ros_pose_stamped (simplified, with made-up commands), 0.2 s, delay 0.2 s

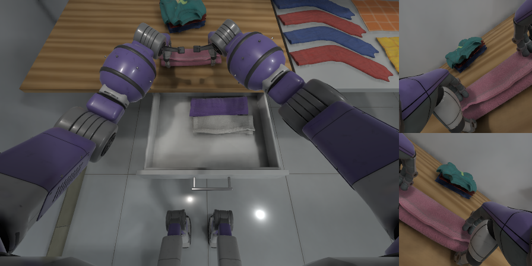R 707 -51 787, 17 1 -99, 98 5 17, 46, tips 15 16 124, 21 77 126, 4 77 126, -13 78 122. L 698 126 787, 17 1 -98, -98 -5 -17, 46, tips 15 -16 124, 21 -77 126, 4 -77 125, -13 -78 122. Base. Head 0 66. Camera 154 0 1262, 41 0 -91, 0 -100 0
right_pose: {position: {x: 0.7072, y: -0.0508, z: 0.7873}, orientation: {x: 0.687, y: 0.721, z: 0.062, w: 0.058}}
right_gripper: {position: 0.0459}
right_thumb: {thumb_x: 0.0147, thumb_y: 0.0163, thumb_z: 0.1245}
right_index: {index_x: 0.0209, index_y: 0.0769, index_z: 0.1256}
right_middle: {middle_x: 0.0043, middle_y: 0.0774, middle_z: 0.1256}
right_ring: {ring_x: -0.0126, ring_y: 0.0777, ring_z: 0.1219}
left_pose: {position: {x: 0.6975, y: 0.1265, z: 0.7871}, orientation: {x: -0.720, y: 0.688, z: -0.059, w: 0.064}}
left_gripper: {position: 0.0460}
left_thumb: {thumb_x: 0.0146, thumb_y: -0.0163, thumb_z: 0.1241}
left_index: {index_x: 0.0212, index_y: -0.0771, index_z: 0.1255}
left_middle: {middle_x: 0.0041, middle_y: -0.0775, middle_z: 0.1250}
left_ring: {ring_x: -0.0127, ring_y: -0.0779, ring_z: 0.1218}
base: {forward: 0.0000, left: 0.0000, turn_left: 0.000}
head: {pan: 0.001, tilt: 1.150}

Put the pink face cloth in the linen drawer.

right_pose: {position: {x: 0.7071, y: -0.0508, z: 0.7777}, orientation: {x: 0.688, y: 0.721, z: 0.062, w: 0.058}}
right_gripper: {position: 0.0462}
right_thumb: {thumb_x: 0.0148, thumb_y: 0.0160, thumb_z: 0.1245}
right_index: {index_x: 0.0209, index_y: 0.0764, index_z: 0.1256}
right_middle: {middle_x: 0.0043, middle_y: 0.0775, middle_z: 0.1256}
right_ring: {ring_x: -0.0126, ring_y: 0.0778, ring_z: 0.1219}
left_pose: {position: {x: 0.6975, y: 0.1267, z: 0.7781}, orientation: {x: -0.720, y: 0.688, z: -0.060, w: 0.065}}
left_gripper: {position: 0.0463}
left_thumb: {thumb_x: 0.0147, thumb_y: -0.0160, thumb_z: 0.1241}
left_index: {index_x: 0.0212, index_y: -0.0772, index_z: 0.1255}
left_middle: {middle_x: 0.0041, middle_y: -0.0776, middle_z: 0.1250}
left_ring: {ring_x: -0.0127, ring_y: -0.0781, ring_z: 0.1218}
